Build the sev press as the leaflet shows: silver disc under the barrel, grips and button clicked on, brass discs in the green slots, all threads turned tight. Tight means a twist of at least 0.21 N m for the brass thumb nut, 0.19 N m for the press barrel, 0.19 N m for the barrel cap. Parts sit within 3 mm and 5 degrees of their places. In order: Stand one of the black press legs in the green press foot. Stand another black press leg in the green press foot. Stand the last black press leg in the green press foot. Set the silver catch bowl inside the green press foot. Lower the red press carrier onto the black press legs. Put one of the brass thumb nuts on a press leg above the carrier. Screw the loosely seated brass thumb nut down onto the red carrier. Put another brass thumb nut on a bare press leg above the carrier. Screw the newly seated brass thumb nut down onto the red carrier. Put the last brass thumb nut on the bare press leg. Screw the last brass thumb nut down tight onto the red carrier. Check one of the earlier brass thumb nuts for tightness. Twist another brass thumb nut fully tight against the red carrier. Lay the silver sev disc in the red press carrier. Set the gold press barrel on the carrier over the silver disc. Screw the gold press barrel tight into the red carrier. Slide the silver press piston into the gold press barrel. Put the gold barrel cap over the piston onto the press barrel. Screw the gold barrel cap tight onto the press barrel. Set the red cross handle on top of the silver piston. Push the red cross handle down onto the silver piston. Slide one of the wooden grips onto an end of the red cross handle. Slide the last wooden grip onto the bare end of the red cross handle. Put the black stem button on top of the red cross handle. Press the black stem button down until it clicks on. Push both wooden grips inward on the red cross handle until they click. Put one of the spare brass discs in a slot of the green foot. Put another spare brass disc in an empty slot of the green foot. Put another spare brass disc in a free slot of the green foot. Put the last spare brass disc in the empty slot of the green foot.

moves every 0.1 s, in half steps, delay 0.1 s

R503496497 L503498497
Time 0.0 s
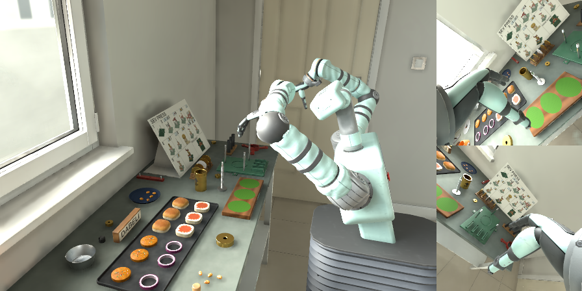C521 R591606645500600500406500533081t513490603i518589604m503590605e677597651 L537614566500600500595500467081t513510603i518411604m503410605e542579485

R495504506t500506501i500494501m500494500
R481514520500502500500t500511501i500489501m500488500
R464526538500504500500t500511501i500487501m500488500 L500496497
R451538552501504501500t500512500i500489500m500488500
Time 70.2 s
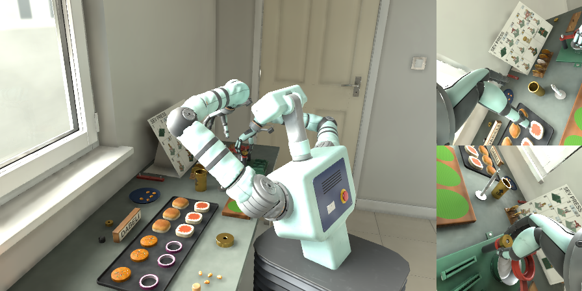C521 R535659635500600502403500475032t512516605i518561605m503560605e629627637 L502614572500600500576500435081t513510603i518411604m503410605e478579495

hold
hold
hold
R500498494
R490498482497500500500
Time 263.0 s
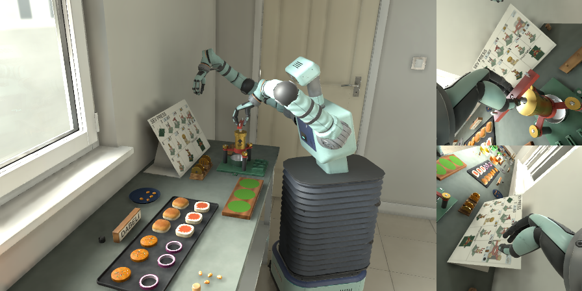C521 R479606716499600500442500418013t513527604i518553605m503553605e547605754 L531629653491599490597506477014t514475605i517448606m503448605e567575578

hold
hold
Lt501478492
hold
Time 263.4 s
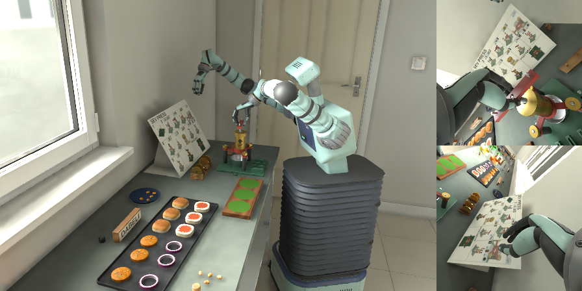C521 R479607716499600500442500418013t513527604i518553605m503553605e547605754 L530629653492599490597506478014t514475605i517448606m503448605e567575578

hold
hold
L503500497503508497500
L501500496507518496500
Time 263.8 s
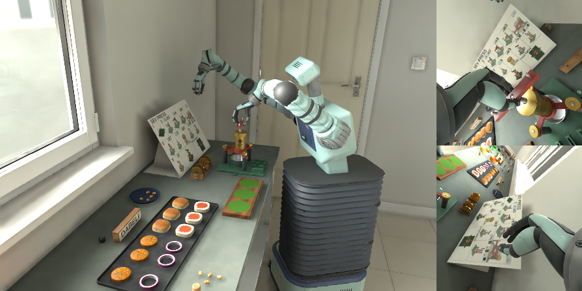C521 R479607716499600500442500418013t513527604i518553605m503553605e547605754 L530629653492599491597505475014t513475605i517448606m503448605e567576577

L501500496507522496500
L501500496503522497500
L503502497500524500500
L503502500500524500500
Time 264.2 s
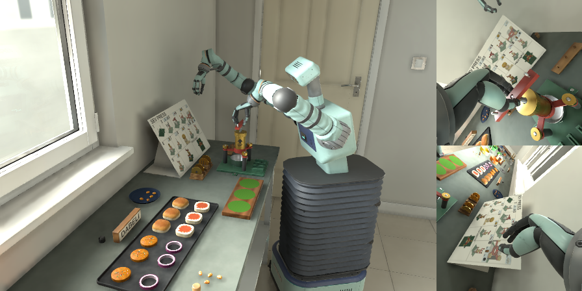C521 R479607716499600500442500418013t513527604i518553605m503553605e547605754 L530629653493600494591504459014t513475605i517448606m503448605e565581571

L501500499500524500500
L503500497501522499500
L503502497501516499500
hold
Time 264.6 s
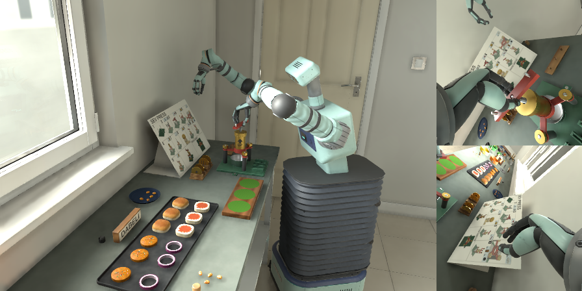C521 R479607716499600500442500418013t513527604i518553605m503553605e547605754 L530629652493600496584504446014t513475605i517448606m503448605e564586568

hold
Lt500478492
L503502497500508500500
L503502497500516500500
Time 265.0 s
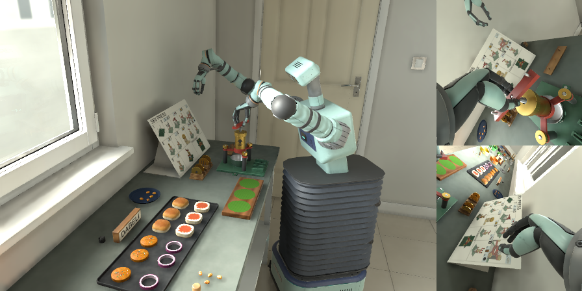C521 R479607716499600500442500418013t513527604i518553605m503553605e547605754 L530629653492600496582504444014t512474605i517448606m503447605e564586567

L503502497500522500500
L501500499500524500500
L503498500501522501500
L504500498501518501500
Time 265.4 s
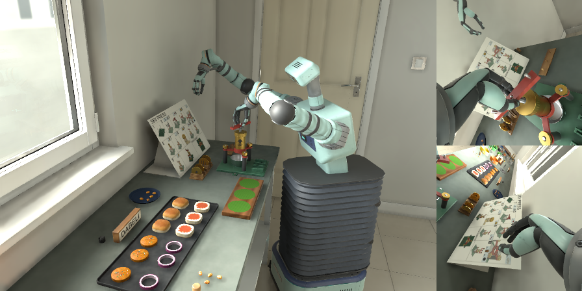C521 R479607716499600500442500418013t513527604i518553605m503553605e547605754 L530630653492600497572504431015t511474605i517448606m503447606e563591564

L504500498500518500500
L503500497500518500500
L503500497500516500500
L503500497500514500500
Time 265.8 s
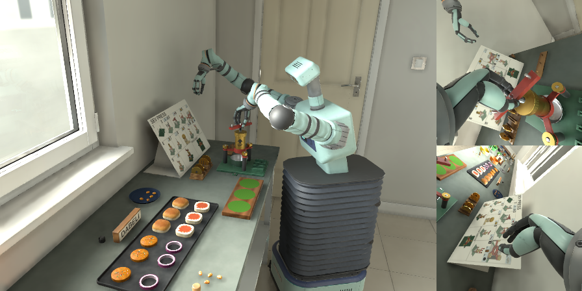C521 R479607716499600500442500418013t513527604i518553605m503553605e547605754 L531631652491600498563504423015t511474605i517448606m503447606e562594563

L501500499500514500500
L503498500500514500500
L504500498
L503502497t503478492
